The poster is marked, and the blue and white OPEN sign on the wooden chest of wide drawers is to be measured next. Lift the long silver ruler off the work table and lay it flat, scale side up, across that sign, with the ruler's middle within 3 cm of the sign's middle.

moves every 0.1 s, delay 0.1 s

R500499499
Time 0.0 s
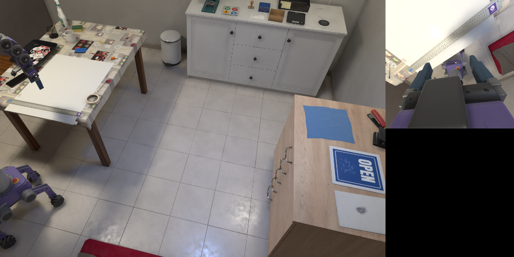C550 R245812600500600500578500437094e221702572

R499500499500501500500
R499502499500503500497
R498506500500506500500
R496511500500509500497
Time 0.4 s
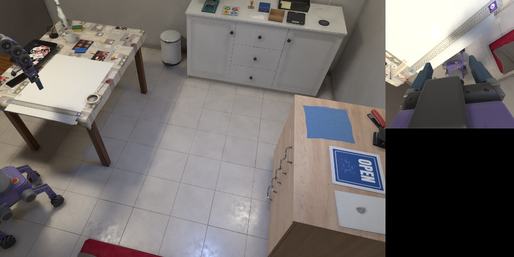C550 R245813600500600500576500434091e221702572

R494515500500512500500
R494518500500515500497
R494520501500516500500
R493520501501516500497
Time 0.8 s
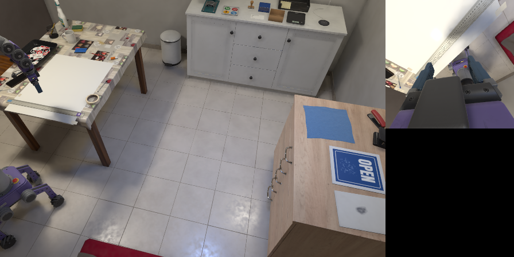C550 R243821601500600500561500421085e221707575

R493519501501517499500
R494520500500517499496
R493521500500516500500
R493521501500516500497
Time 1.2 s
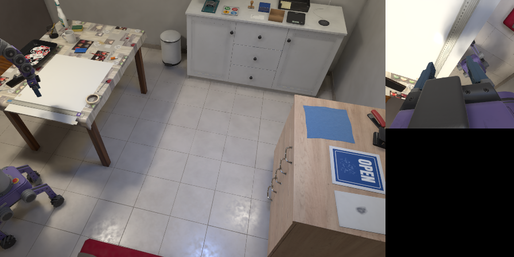C550 R240831602500600500539499408078e219715580

R494519501501517500500
R494519501501517500497
R493520500500516500500
R492521500500516500497
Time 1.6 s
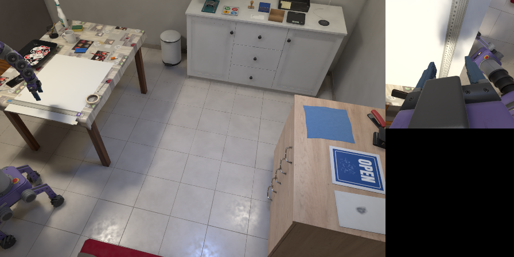C550 R237840602500600500514500401072e219723583

R493520501500516500500
R494519501501516500500
R495518501501515500500
R495515500500513500497
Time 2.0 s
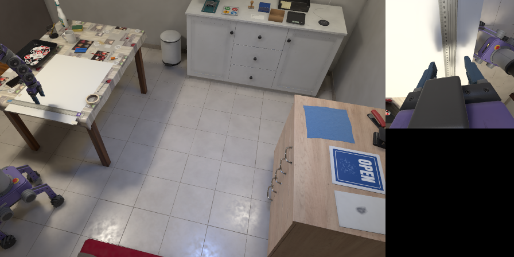C550 R234850603500600500489500401069e218731586

R496511500500510500500
R497507500500506500500
R498503499501503500500
hold
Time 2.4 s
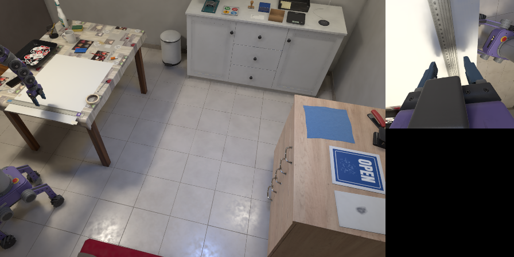C550 R233855604500600500476500403066e217736588

hold
hold
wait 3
R500497499
hold
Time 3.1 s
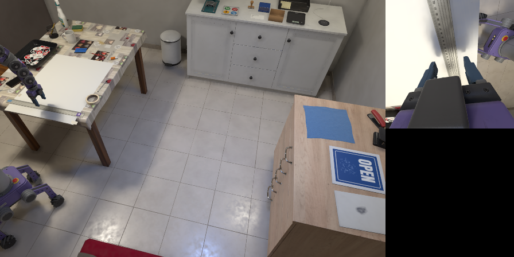C550 R232855604500600500476500403066e217736588

hold
R500499498500500500460
R501502498500500500460
R501506499500500500460
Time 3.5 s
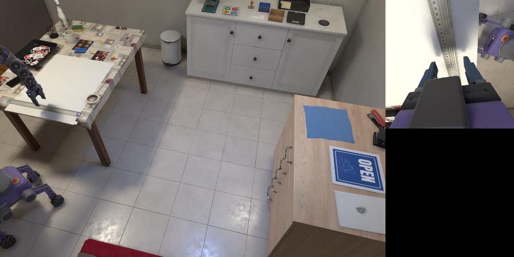C550 R232855604500600500476500403062e217736588

R501513499500500500462
R502518498
R502520498500499499500
R501518498
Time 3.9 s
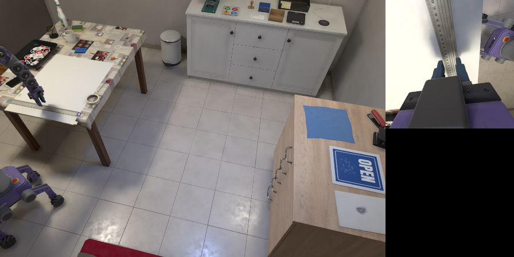C550 R233861604500600500476500403026e219742588

R499514498500500500500
R500509498
R500506499
R500503499
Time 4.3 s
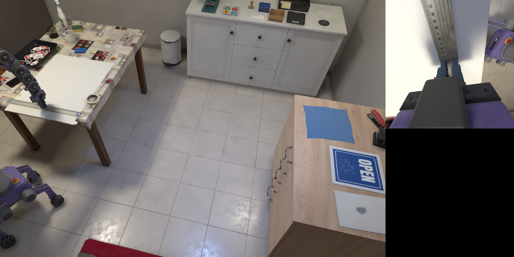C550 R233868603500600499476500403015e220748589

R500502499
hold
hold
B501498500
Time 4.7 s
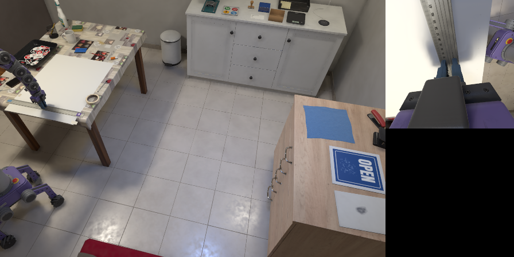C550 R233868603500600500476500403014e220749589

B504490500
B509479500
B515469500
B519460500
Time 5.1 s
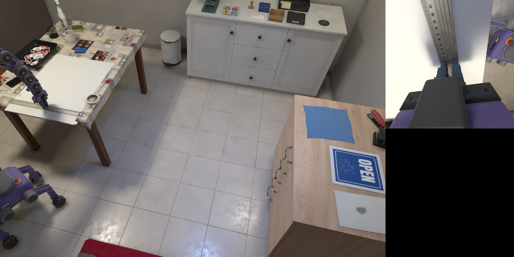C550 R239868603501600500476500403015e225749587

B522452500
B524447500
B526444500
B527443500
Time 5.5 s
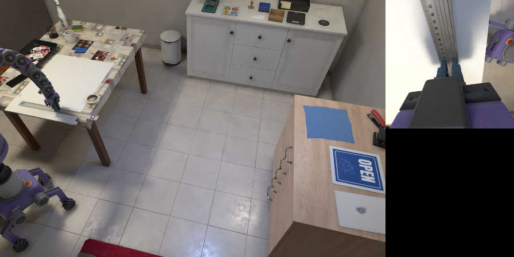C550 R263868596500600500476500403015e248749581

B526444499
B525446499
B524450500
B521455500
